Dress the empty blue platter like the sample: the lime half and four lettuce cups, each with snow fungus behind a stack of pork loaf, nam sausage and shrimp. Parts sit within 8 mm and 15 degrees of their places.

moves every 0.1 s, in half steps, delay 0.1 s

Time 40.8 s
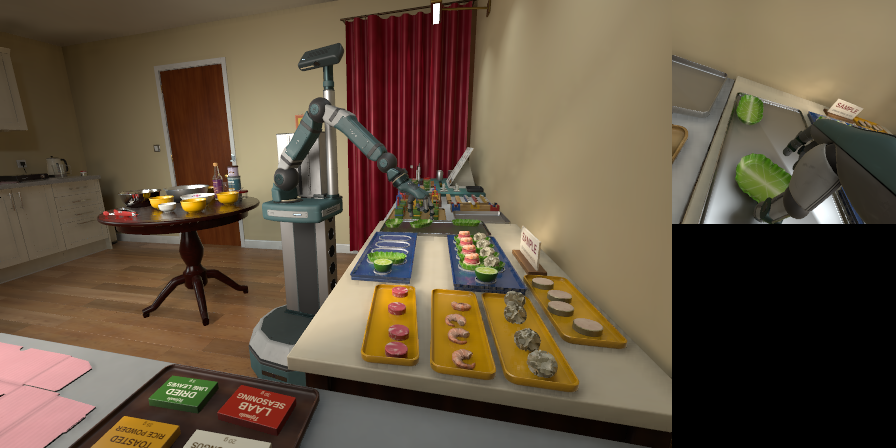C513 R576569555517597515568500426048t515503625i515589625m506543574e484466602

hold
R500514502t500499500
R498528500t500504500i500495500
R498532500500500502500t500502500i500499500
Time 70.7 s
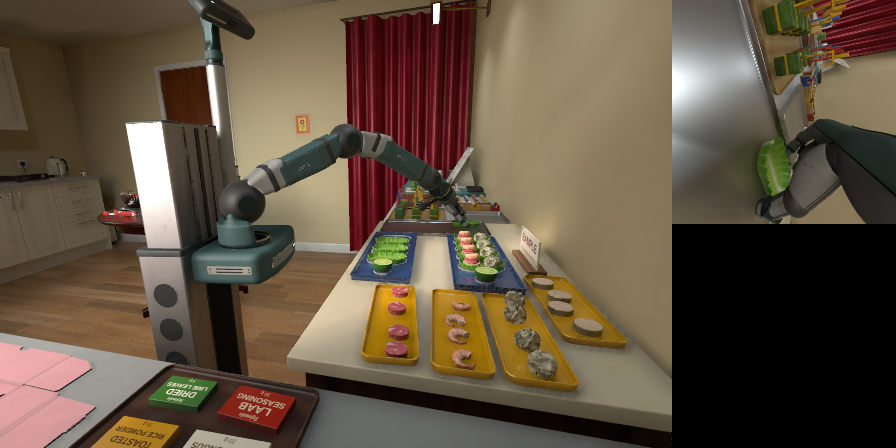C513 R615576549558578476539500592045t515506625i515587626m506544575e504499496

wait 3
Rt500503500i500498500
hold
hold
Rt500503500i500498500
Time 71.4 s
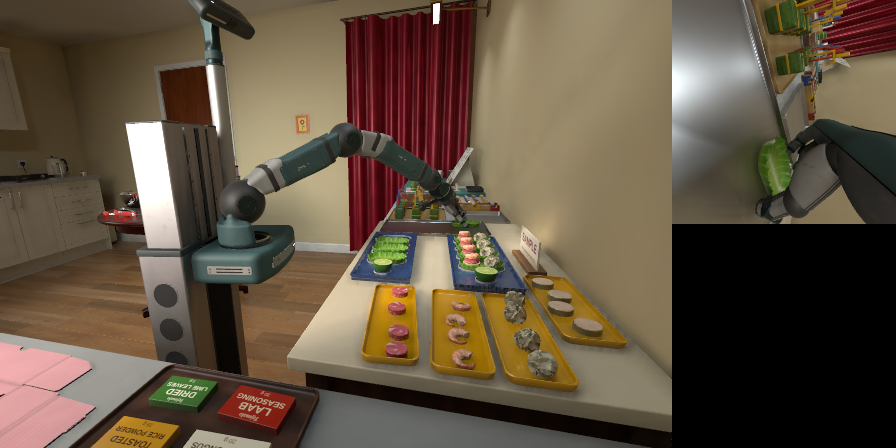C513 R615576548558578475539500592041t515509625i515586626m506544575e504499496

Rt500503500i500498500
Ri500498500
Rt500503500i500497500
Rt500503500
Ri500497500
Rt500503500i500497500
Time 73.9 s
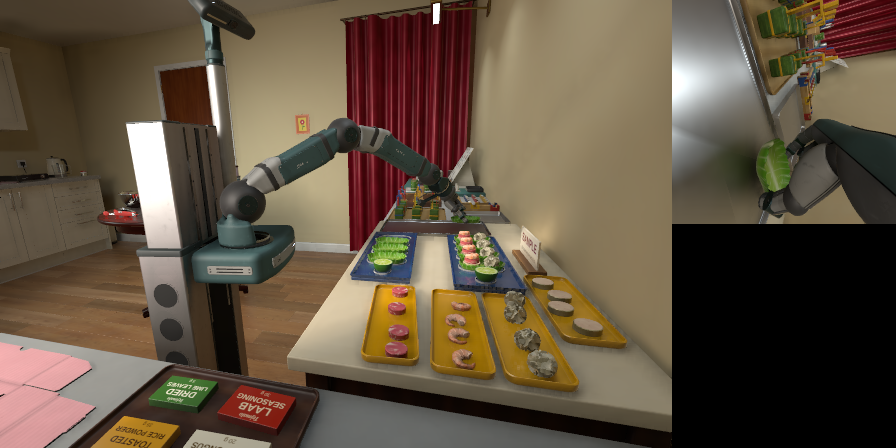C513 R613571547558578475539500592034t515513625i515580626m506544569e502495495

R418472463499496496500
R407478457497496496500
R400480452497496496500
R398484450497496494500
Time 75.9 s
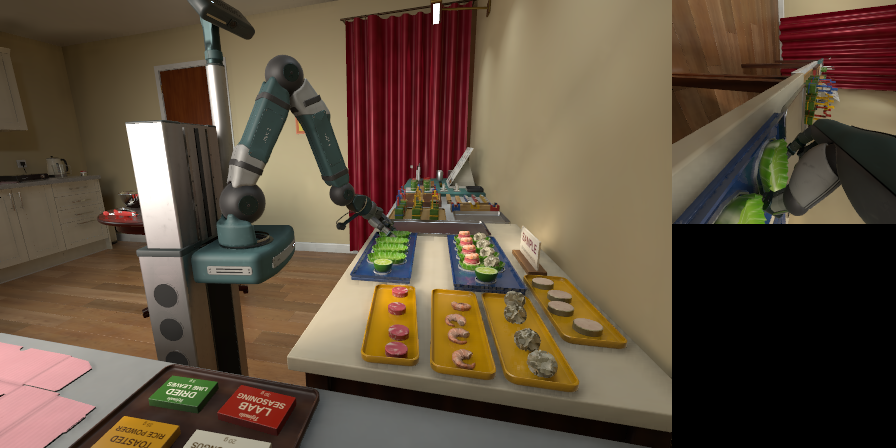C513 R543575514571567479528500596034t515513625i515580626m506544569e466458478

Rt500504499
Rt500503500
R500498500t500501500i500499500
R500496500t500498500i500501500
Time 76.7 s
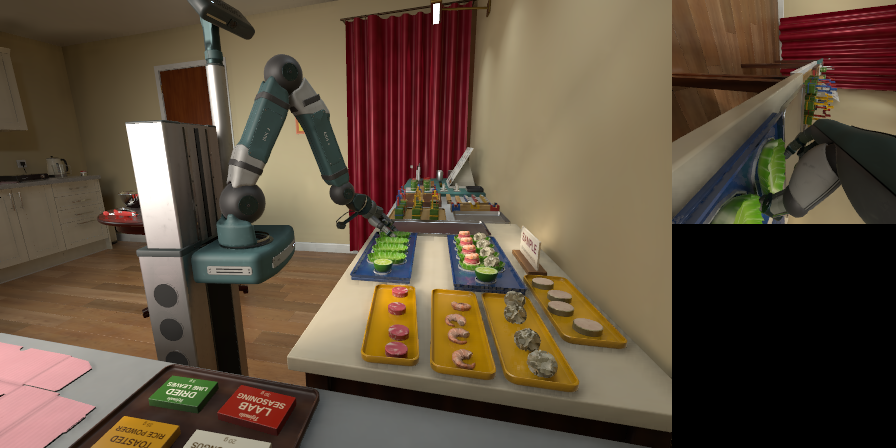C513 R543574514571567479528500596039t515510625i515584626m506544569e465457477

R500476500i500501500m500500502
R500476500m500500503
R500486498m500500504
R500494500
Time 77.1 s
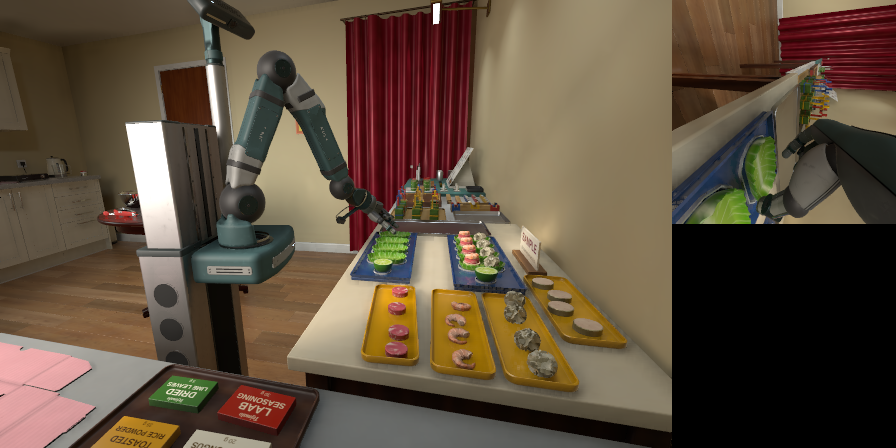C513 R543570514571567479528500596040t515509625i515585626m506544571e461456475

Rm500500502
R500500500
R501498496t500503500i501497500
R506484483501506504500
R513470466503512508500t500504500i500496500
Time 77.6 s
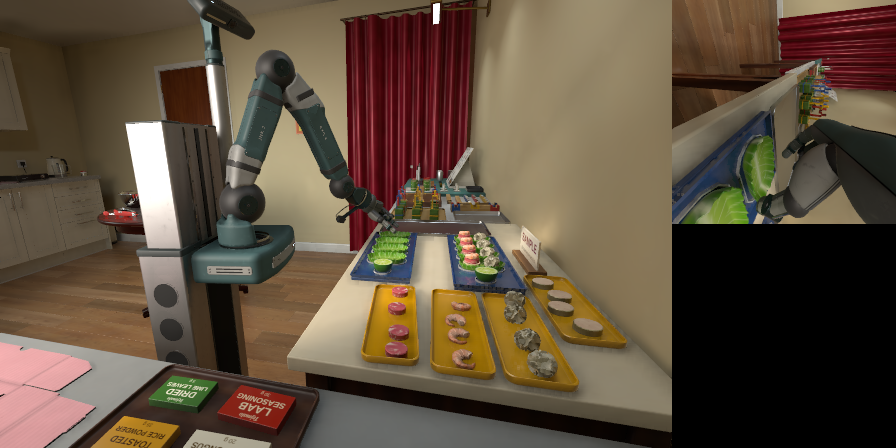C513 R543569514571567479528500596040t515509625i515585626m506543574e460455475

R524466444506522511500t500503500i500496500
R532470427506528513500t500503500i500496500
R536476414506532515500t500503500i500496500
R535478410509534517500t500503500
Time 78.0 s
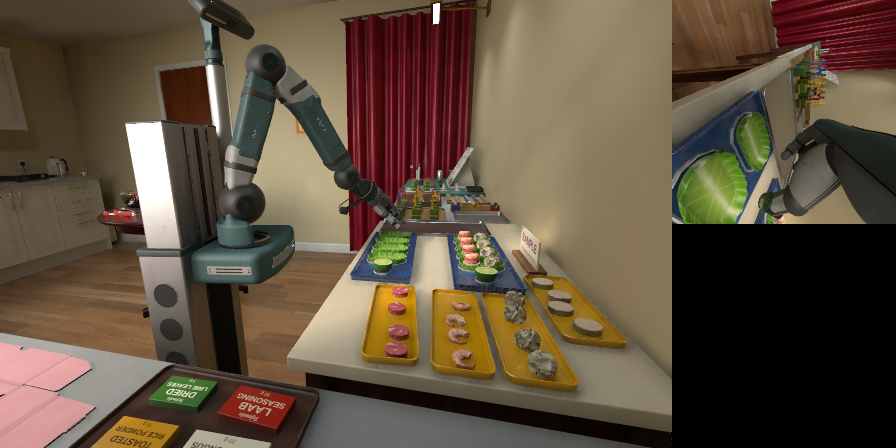C513 R547564504563573472541500591034t515513625i515580626m506543574e455453469

R537480410511536517500t500505499i500494499
R539480409510536515500t500502500i500499500
R537482408510536513500i500501500
R535482408512536512500
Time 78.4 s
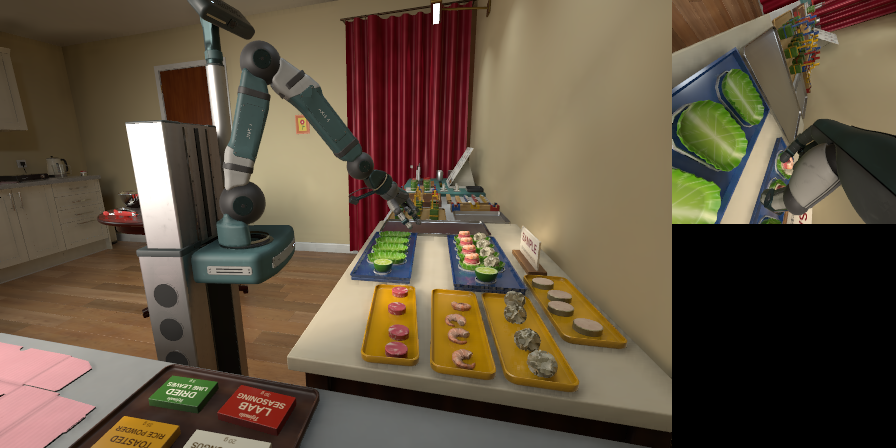C513 R553560486546581464562500579027t515517624i515575625m506543574e454452465

R535484410512536512500
R535484410512536510500
R533486410514536510500
R533486410513536508500
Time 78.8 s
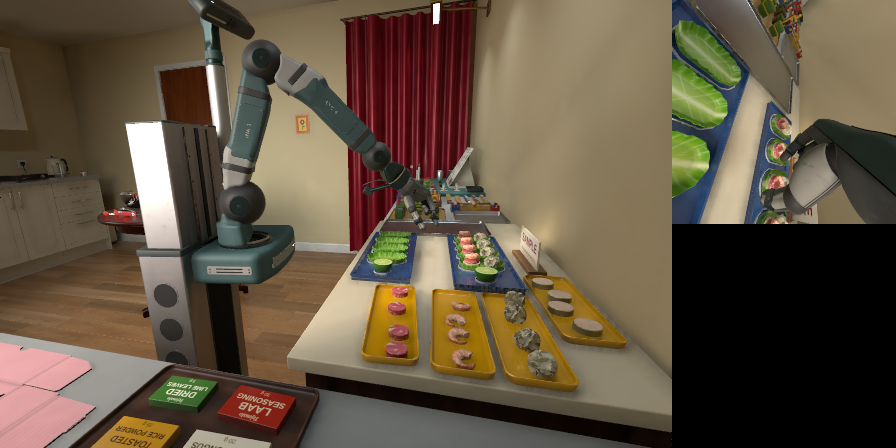C513 R560557469529588462579500561029t515517625i515577626m506543574e456453463

R534490412513536508500
R532492413515536508500
R532494413515536506500
R532494413515536504500
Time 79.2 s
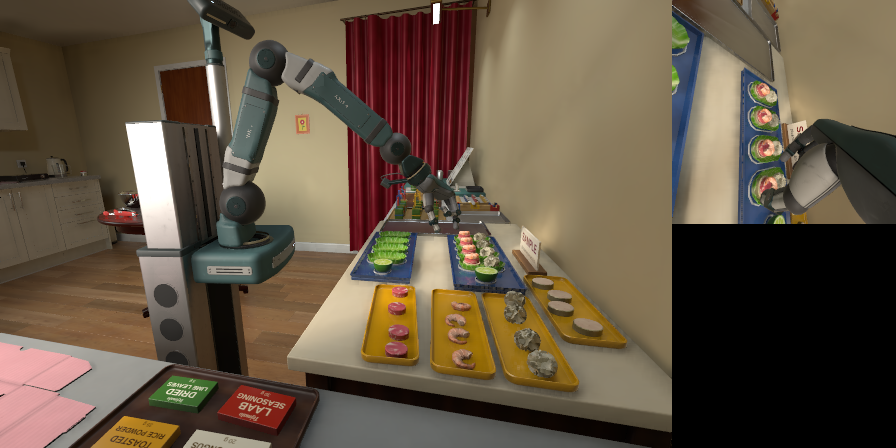C513 R567554450512594467594500535029t515517625i515577626m506543574e463455458

R530498413515534504500
R530500413514536502500
R530500413516536502500
R528500413516536500500
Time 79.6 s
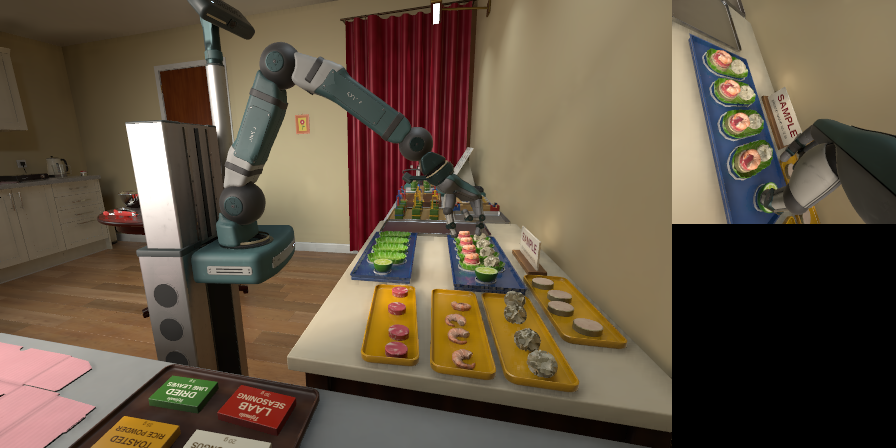C513 R572554436503597475599500514029t515517625i515577626m506543574e468457455

R528502413514534500500
R528504413516536498500
R528508413516536498500
R526512413516536496500
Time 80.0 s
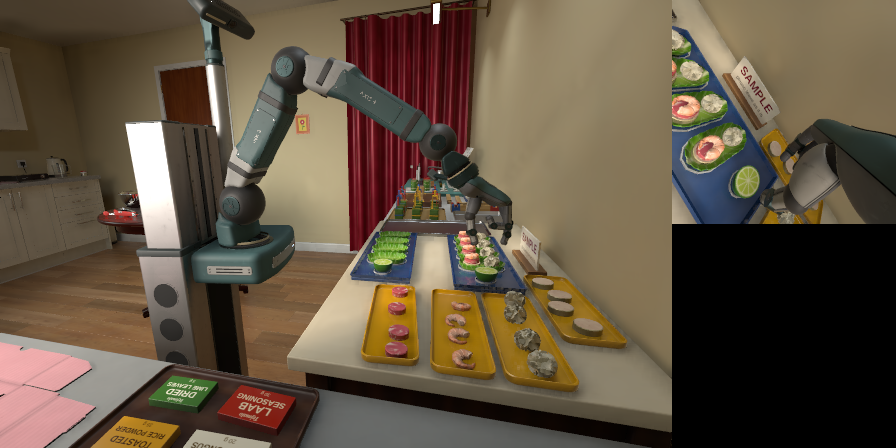C513 R579555419498599486599500488029t515517625i515577626m506543574e476461449

R526516413515534494500
R526518413515536494500
R526520413515534494500
R525520411515534492500
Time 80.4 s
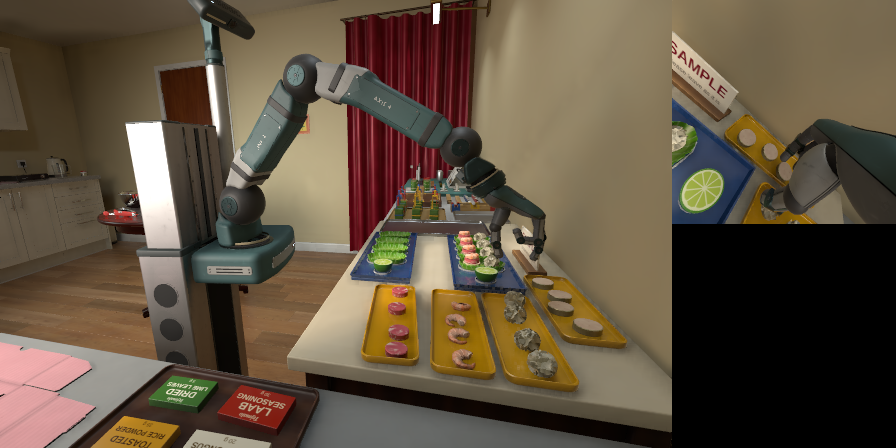C513 R585558400499600500592501461029t515517625i515577626m506543574e485469439

R527524411515534490500
R527526411514536488500
R525532411512534488500
R522534418510530488500
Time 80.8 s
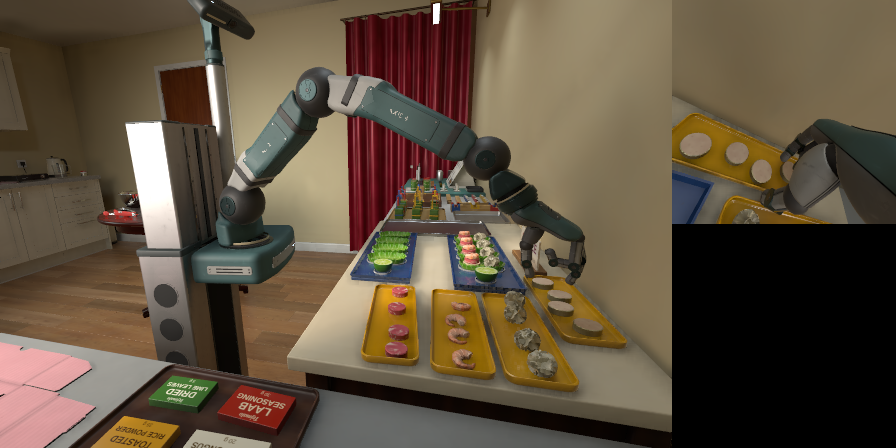C513 R591563383507599510579501439029t515517625i515577626m506543574e491479430

R518536433509524491500
R513534450507518493500
R506522473503510495500
hold
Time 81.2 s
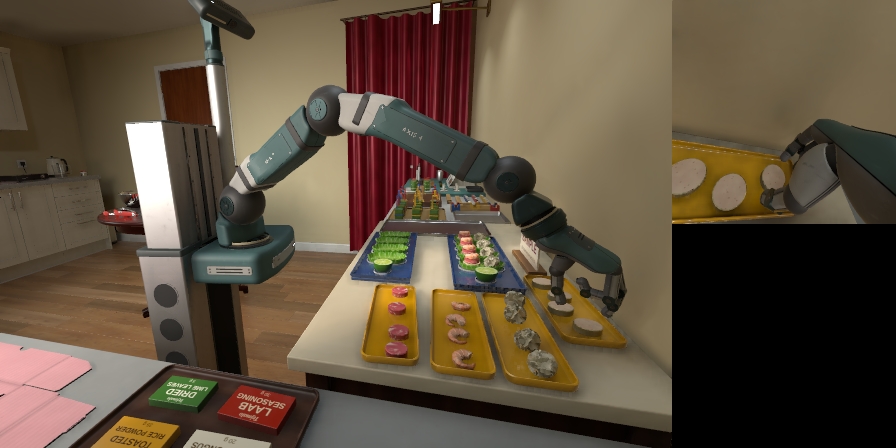C513 R595569372514598515569501428029t515517625i515577626m506543574e495486425

R500500498
hold
R500502498
R498512498
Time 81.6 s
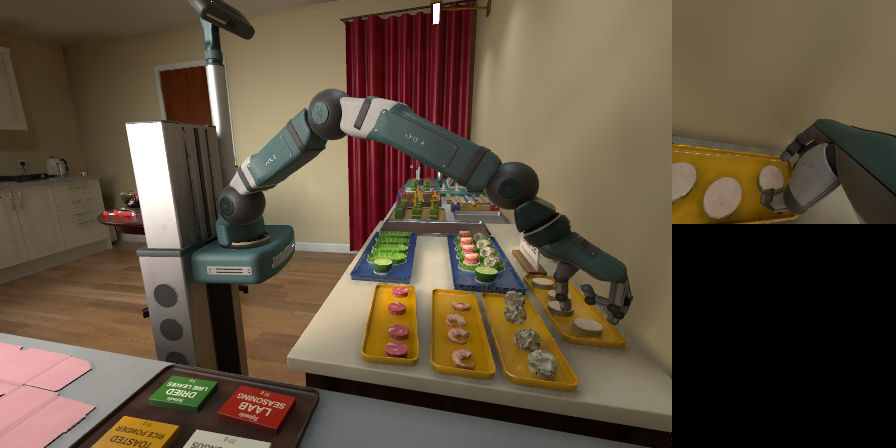C513 R596571370515598515568500427029t515517625i515577626m506543574e495487424

R498526498
R500530498
R500524500
R500512500
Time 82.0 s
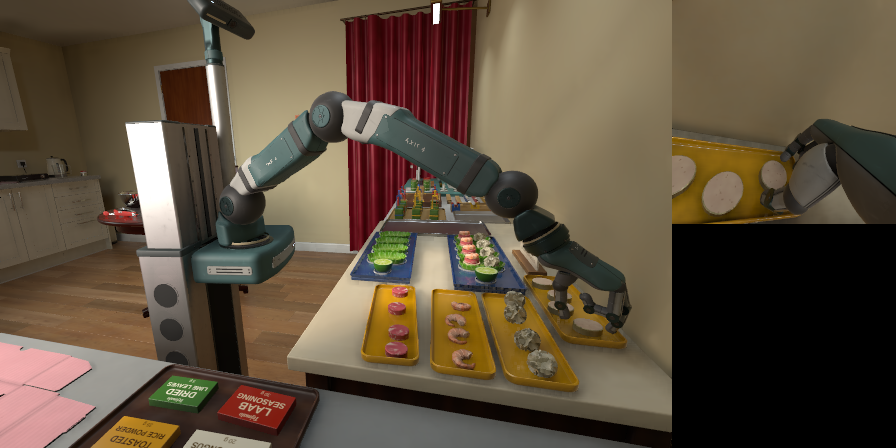C513 R595575370515598514568501427029t515517625i515577626m506543574e496489423

hold
hold
Rt500505500i500495500
hold
Rt500506500i500495500
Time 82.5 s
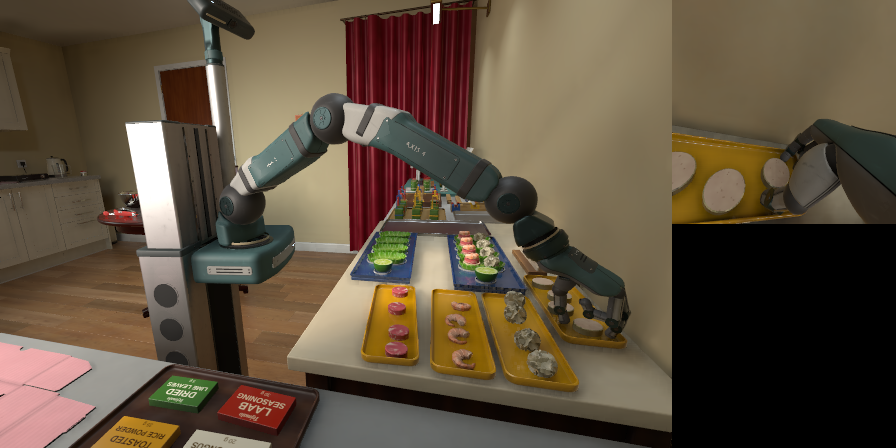C513 R595576370515598514568500427028t515517625i515576626m506543574e496489423

Rt500505500i500495500
Rt500501500i500497500
Rt500504499i500496499m500500499
Rm500500497
Rt500506499i500495499
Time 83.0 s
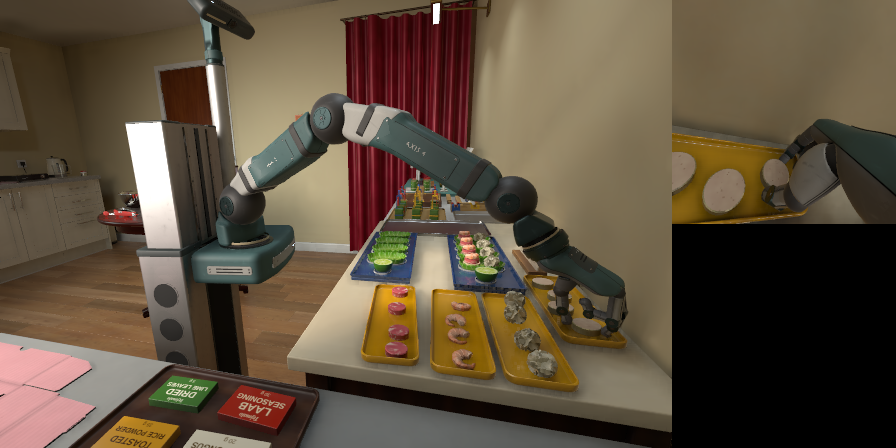C513 R595576370515598514568501427022t516521625i515571625m506544572e496489423

Rm500500497
Rm500500497
hold
R500498500
R500484500
R500472500
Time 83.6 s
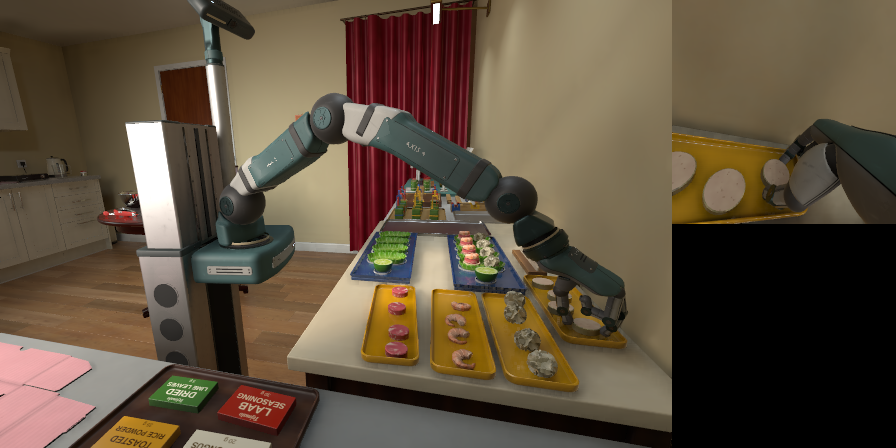C513 R595576370515598514568501427020t515522624i515571625m506544569e496489423

R500476500
hold
hold
R492484511
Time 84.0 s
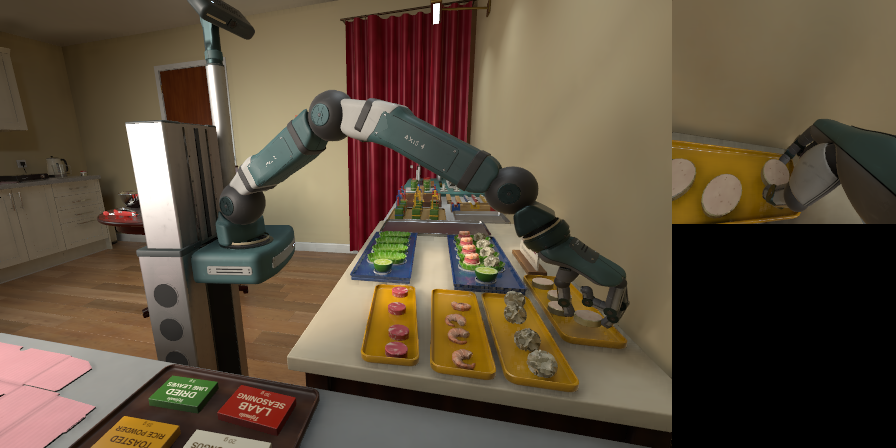C513 R595572370515598514568500427020t515522624i515571625m506544569e496488424

R478466528
R461454548502498502500
R449454566505496505500
R441458579505496505500
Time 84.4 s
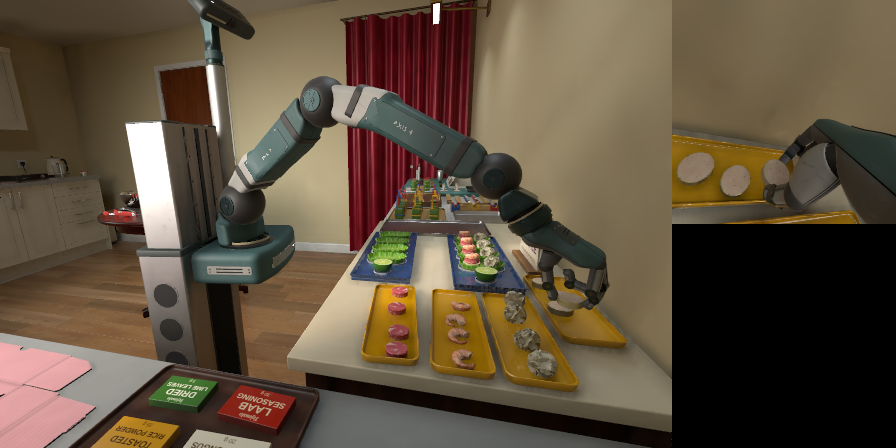C513 R590566377514598515569501427019t515523624i515570625m506544569e491481427

R436462586505496505500
R432468589507496507500
R432472589507494507500
R432476591505494507500
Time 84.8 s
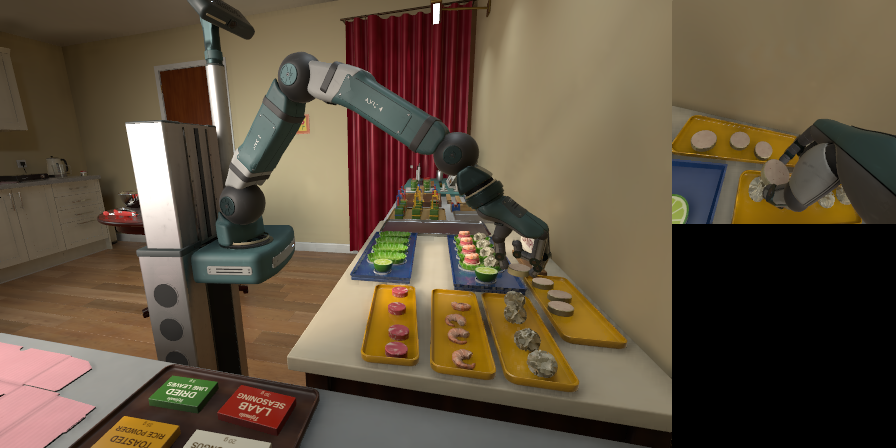C513 R576558394511598519571506430019t515523624i515570625m506544569e480467437

R431478593505494507500
R431484595507492507500
R431492593507492507500
R431500593505492507500
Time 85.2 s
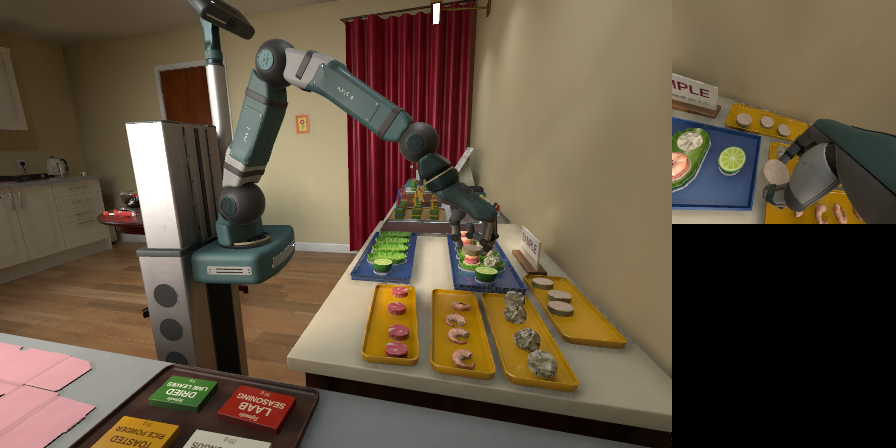C513 R560555414505597523574512434019t515523624i515570625m506544569e463456449

R431508593505490507500
R433514595505490507500
R433518595507490507500
R433522595505488509500
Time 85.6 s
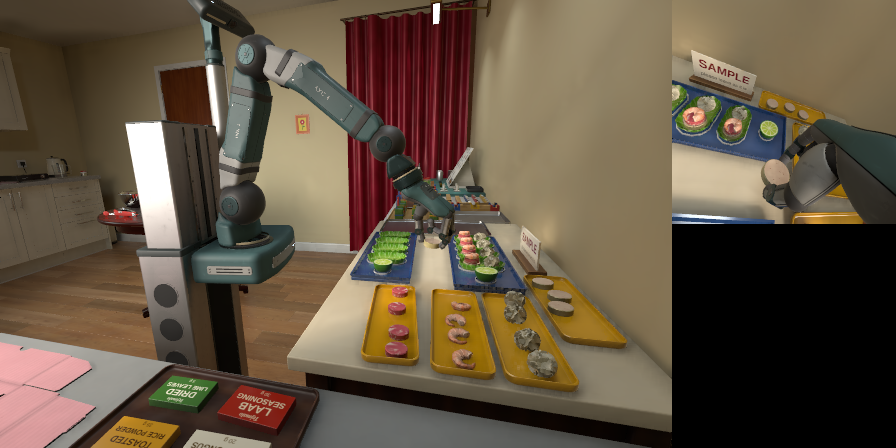C513 R545557432500596527578517439019t515523624i515570625m506544569e451452455

R433522595505486509500
R435524592505486507500
R438524588505486507500
R447528579505486505500
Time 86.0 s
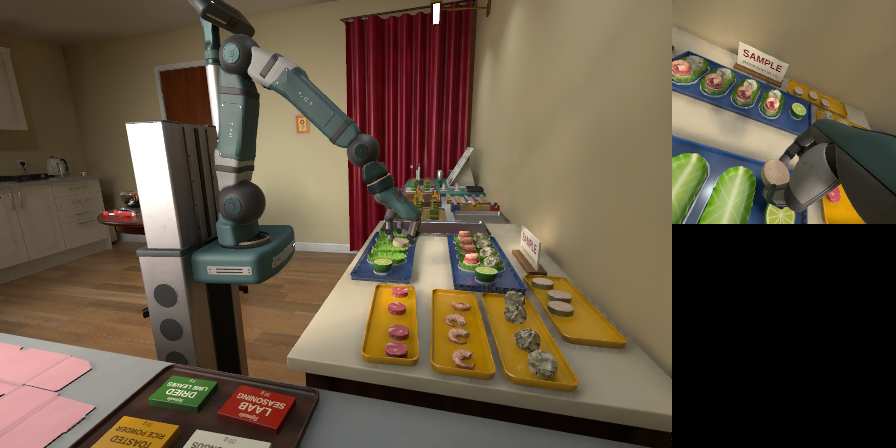C513 R533561448494596529581522446019t515523624i515570625m506544569e444451459

R457534567503488506500
R469538549503490504500
R479540533503494504500
R488534518
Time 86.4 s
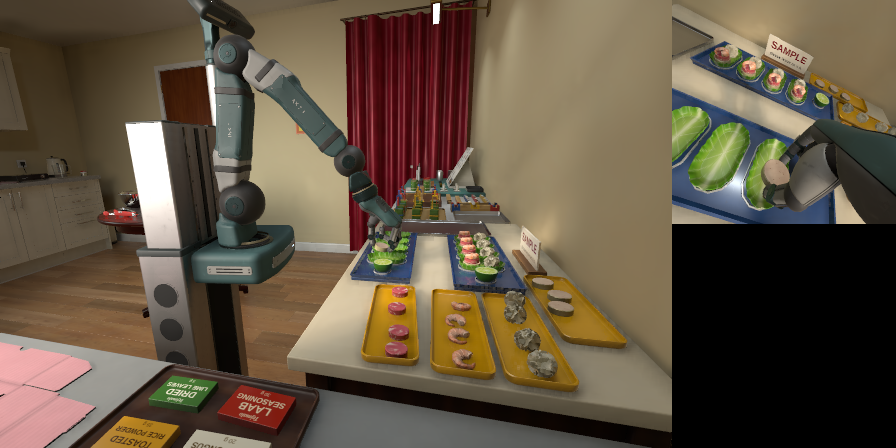C513 R524568459488595530585525453019t515523624i515570625m506544569e440450460

R497526508
R501514504
hold
hold
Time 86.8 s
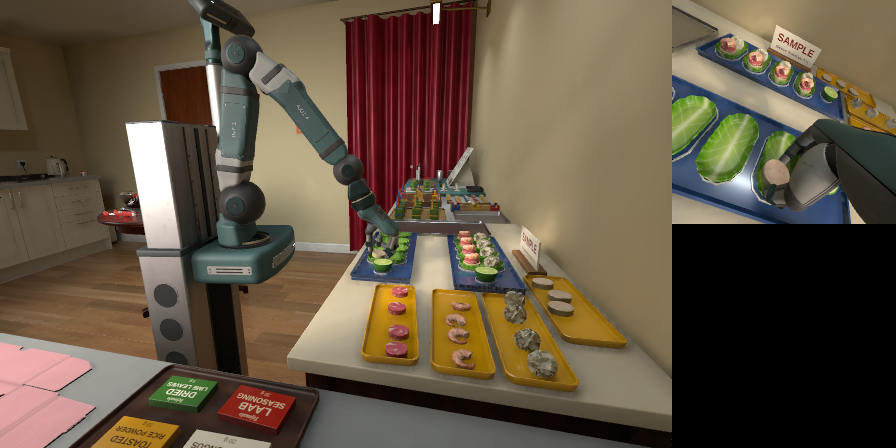C513 R523573461487594530585526454019t515523624i515570625m506544569e445451460

hold
R500498500t499502500i500498500
Rt501500500i500499500
R500498500t500498500i500502500
Rt500496500i500504500
Rt500495500i500505500
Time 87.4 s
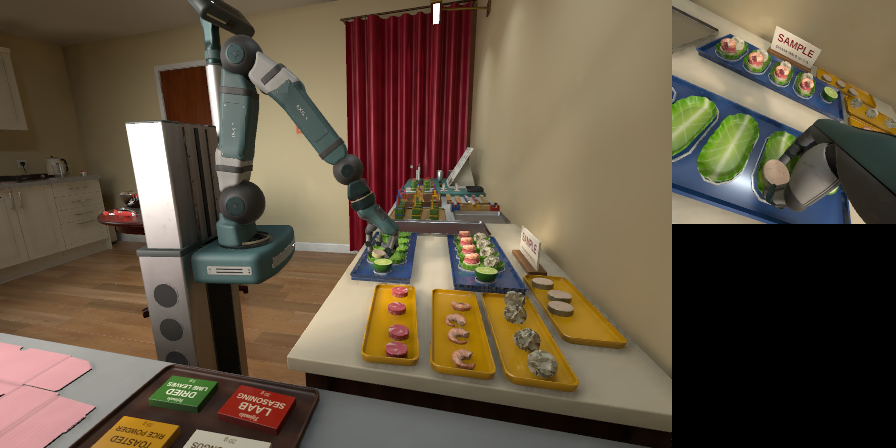C513 R523572461487594530585526454021t516522625i515571625m506544569e444451460

Ri500504500
Rt500500499i500501500m500500503
R500490498t500497500i500503500m500500504
R502476498m500500504
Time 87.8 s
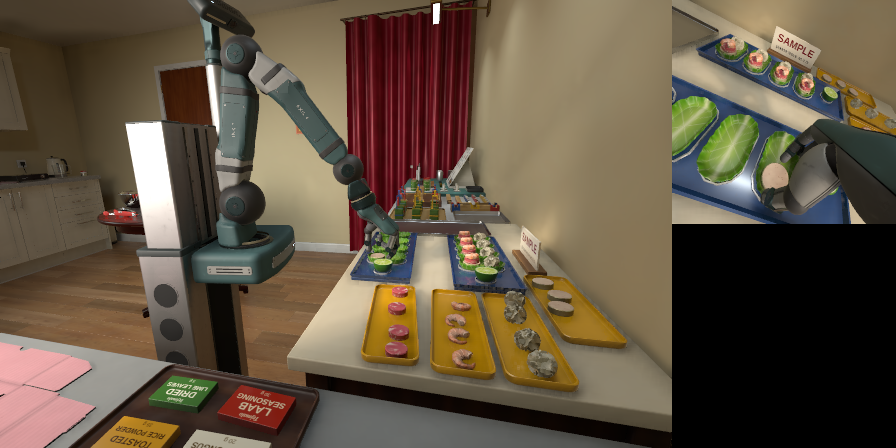C513 R523572461487594530585526454027t515518624i515576625m506543569e444451460

R515462490500502498500m500500503
R533450479499506496500t500499500
R556450466501512494500
R574458453501514492500
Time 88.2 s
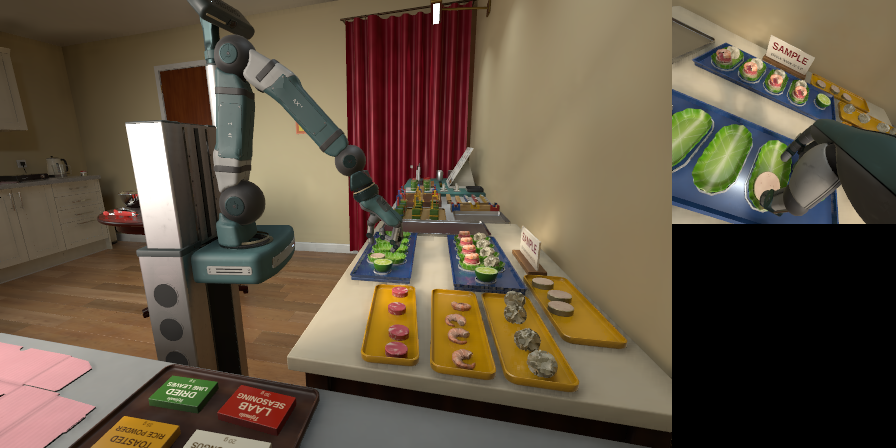C513 R528564458490595531584524451031t515515624i515578625m506543574e441450460

R585468445501514490500
R591474442500514488500
R589476443500514488500
R590480440500512488500
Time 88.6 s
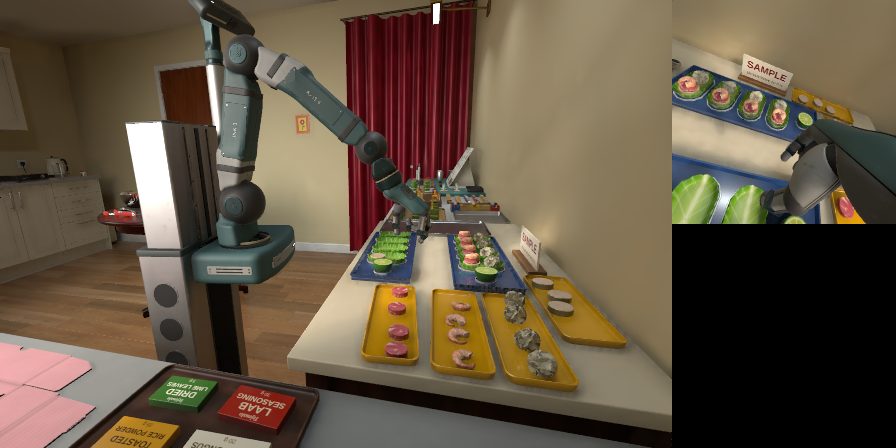C513 R543558449498595532580520444031t515515624i515578625m506543574e448451458

R590484440498512488500
R590488438498512488500
R592494440498510488500
R592502440498510488500
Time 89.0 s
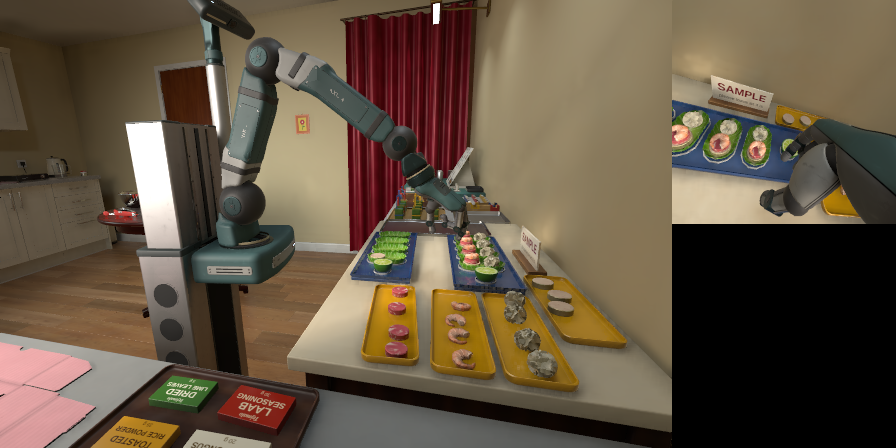C513 R562554438508595531577514437031t515515624i515578625m506543574e461454454

R592510440498508488500
R590512440498508488500
R591518442498508488500
R589524443498508488500
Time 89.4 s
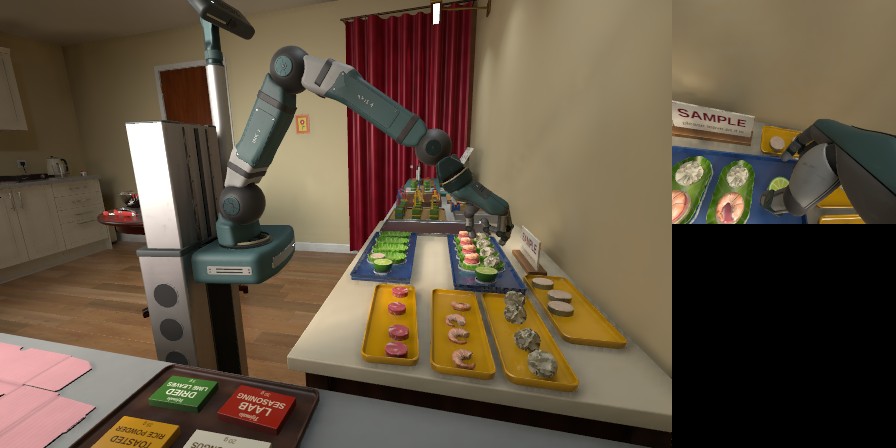C513 R582555426517594530574508433031t515515624i515578625m506543574e476461449

R581536448498506488500
R570550453498504488500
R554558466499504492500
R537556476499502494500
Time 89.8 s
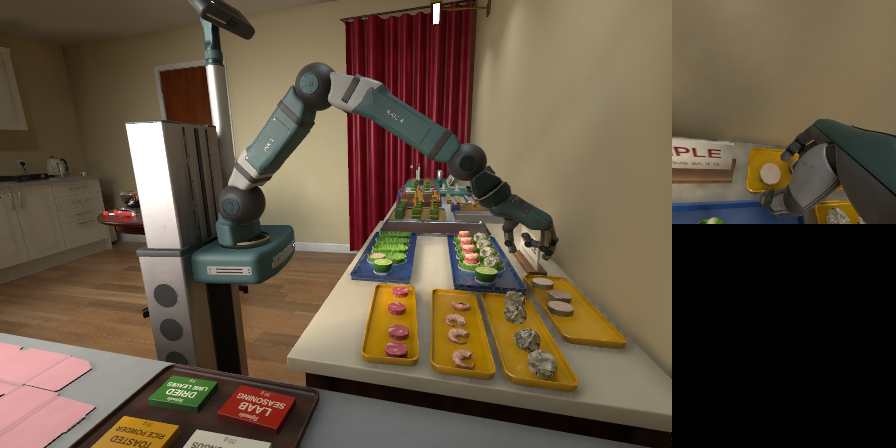C513 R599562416524593528571503429031t515515624i515578625m506543574e489472443

R518538487
R505518493
R500504498500500498500
hold
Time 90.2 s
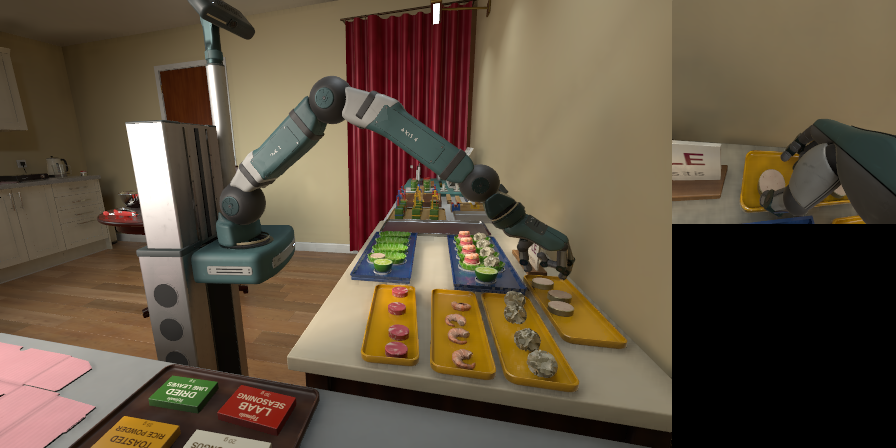C513 R604570412527593527570501429031t515515624i515578625m506543574e495478441

hold
R500504500
R500514500
R502520498
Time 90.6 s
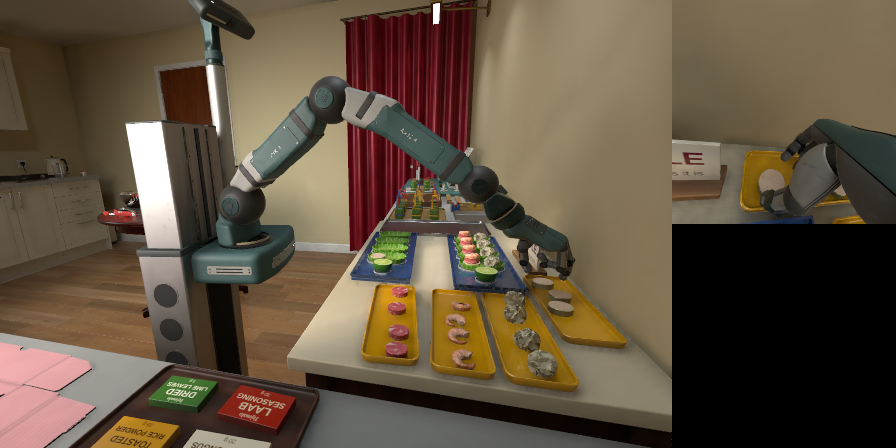C513 R604571412527592527570500429031t515515624i515578625m506543574e495478441

R507520493
R510514488500502500500
R512512486
R510508488
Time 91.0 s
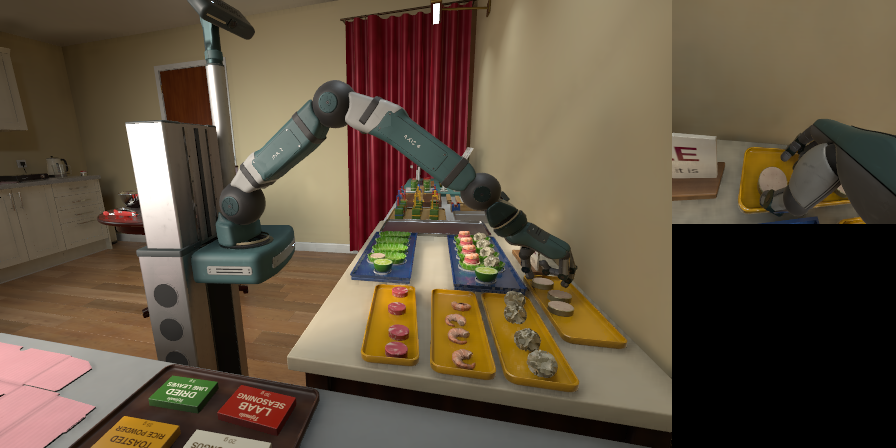C513 R605574411527592527570500428031t515515624i515578625m506543574e497481440

R505510495
R500506500
R498504500
hold
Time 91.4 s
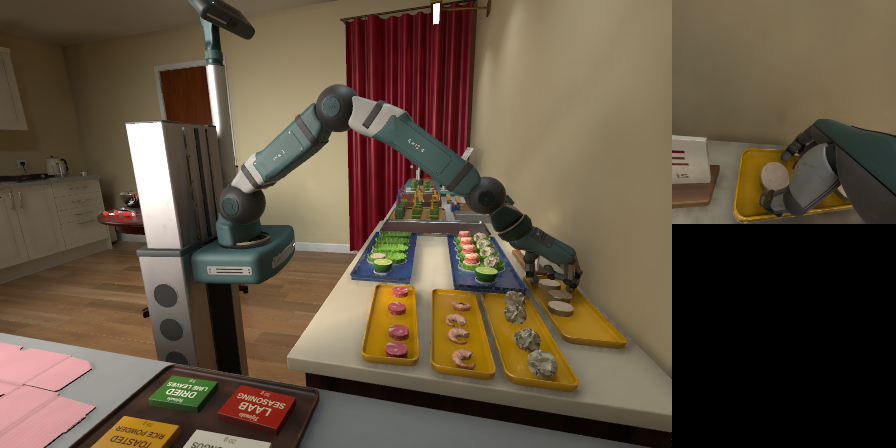C513 R607576410527592527569500428031t515515624i515578625m506543574e499483439

hold
R500500500t499502500i500499500
Rt499505500i500495500
Rt500505500
Rt500505500i500495500
Rt500505500i500495500
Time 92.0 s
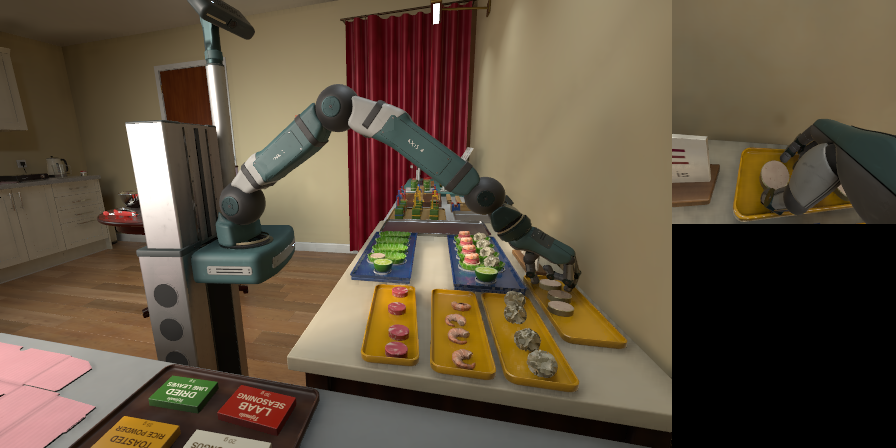C513 R607576410527592527569500428026t515518624i515575625m506543574e499483439

Ri500495500
Rt499500500i500499500
Rt500503499i501496499m500500499
Rm500500497
Rt500505499i500495499
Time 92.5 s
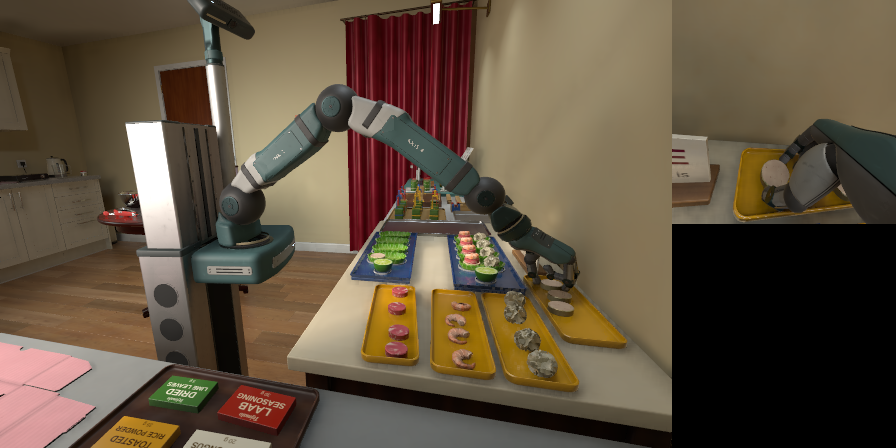C513 R607576410527592527569500428023t515520625i515572626m506543574e499483439

Rm500500497
Rm500500497
hold
hold
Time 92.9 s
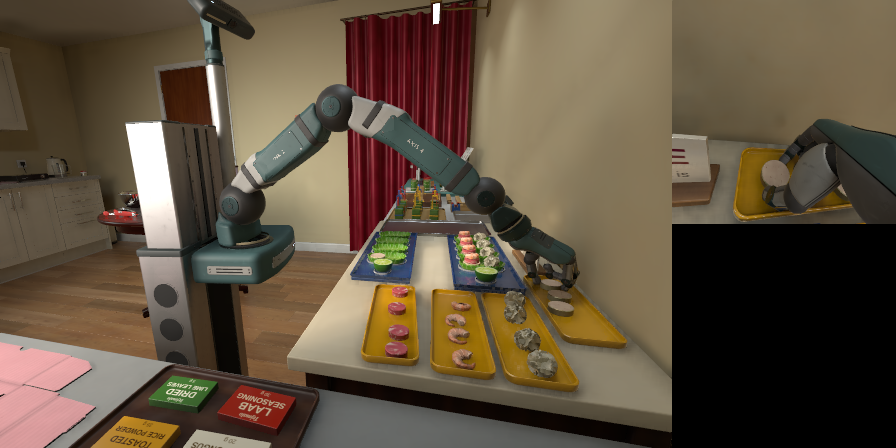C513 R607576410527592527569500428021t515521624i515570625m506543569e499483439

R500490500
R500476500
R500472500
hold
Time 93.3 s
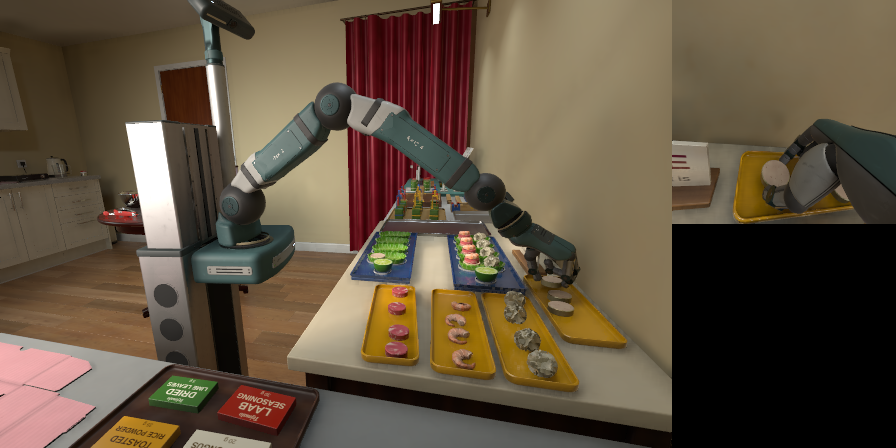C513 R607573410527592527569500428021t515521624i515570625m506543569e498482439

hold
hold
R498496500
R491480507
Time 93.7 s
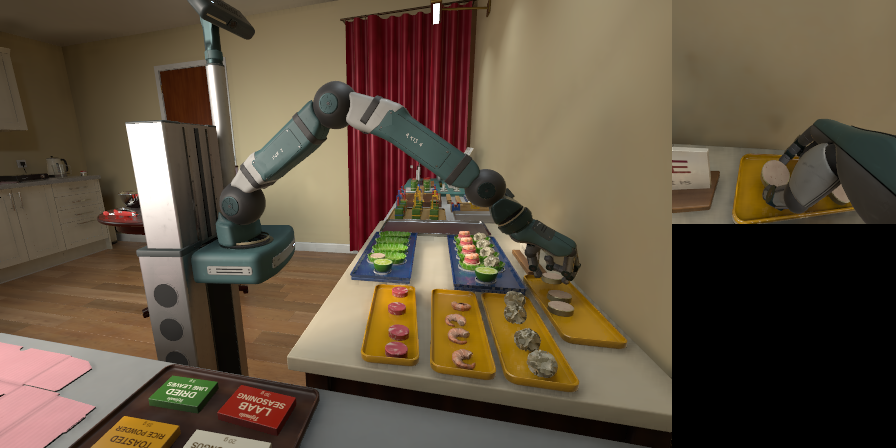C513 R607572410527592527569500428020t515522624i515570625m506543569e497481439

R479462519
R461442536503498504500
R444434549503498506500
R432440560505496505500
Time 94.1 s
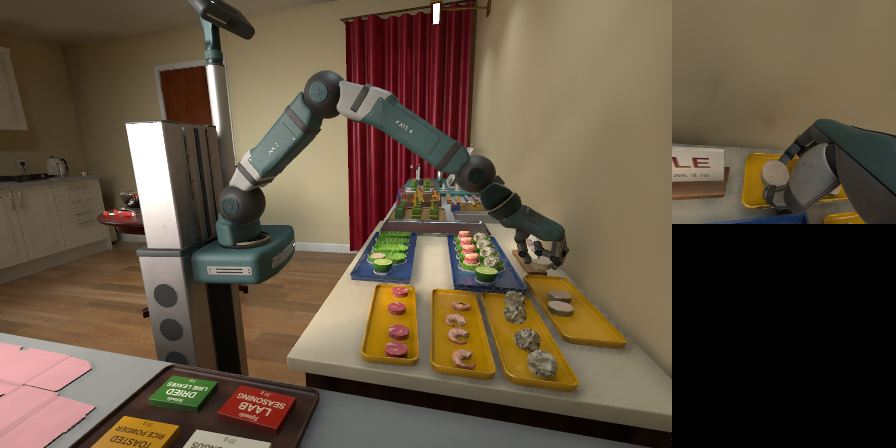C513 R599562416526592528570502429020t515522624i515570625m506543569e489472443

R423454570505496507500
R418470577505494507500
R415480579505494509500
R413488581505494509500
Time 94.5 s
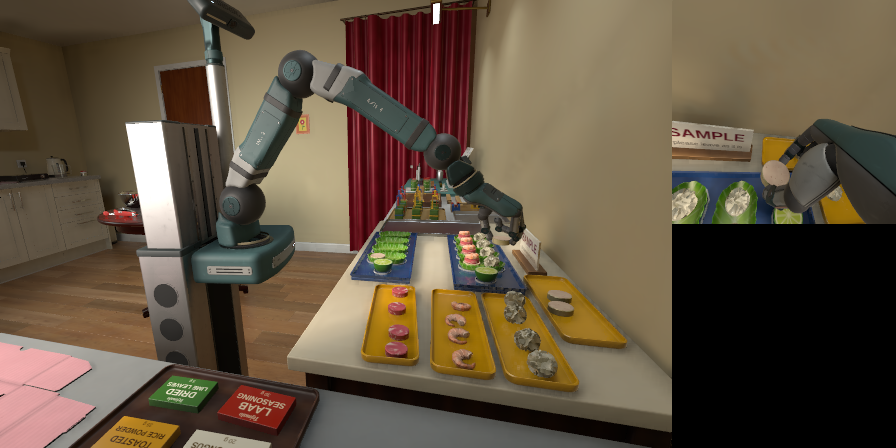C513 R583555430521592532572507431020t515522624i515570625m506543569e475461450

R413492581507494509500
R413500583505492507500
R415506583505492509500
R415512583505492509500
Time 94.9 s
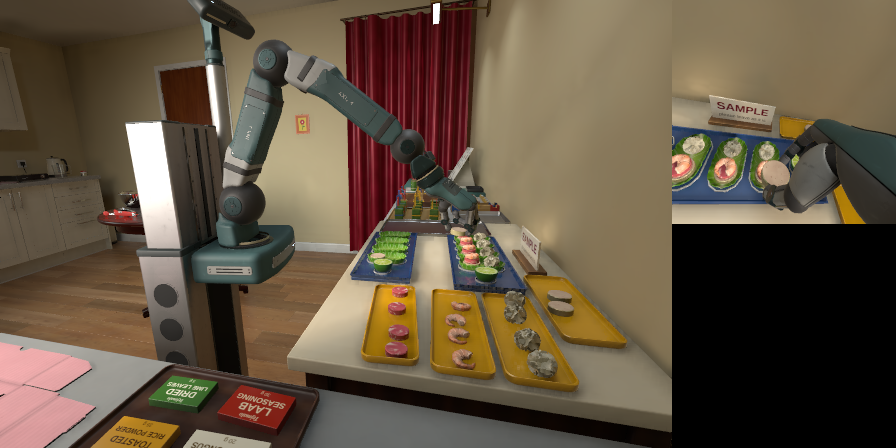C513 R567554444516592535575512435020t515522624i515570625m506543569e464455455

R415518583505490509500
R413522581505490509500
R415526581505488509500
R419528581505488507500
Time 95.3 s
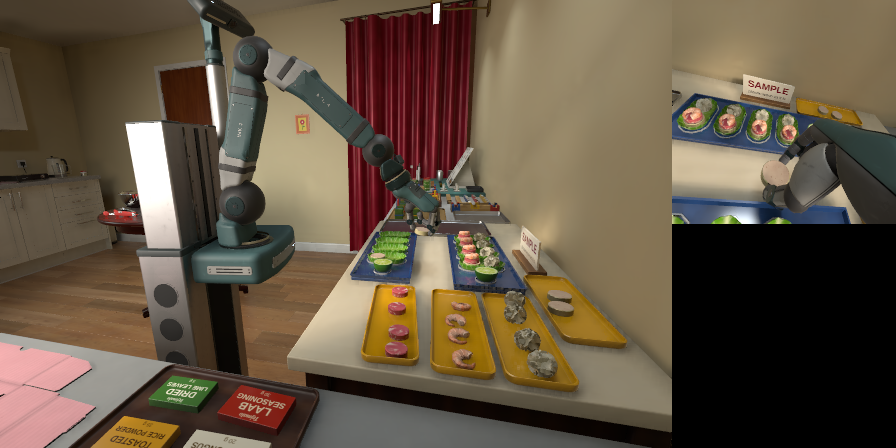C513 R549558460508591540578519440020t515522624i515570625m506543569e452452459

R422530578505488507500
R431532569503488508500
R442534557503488508500
R458538543503492506500
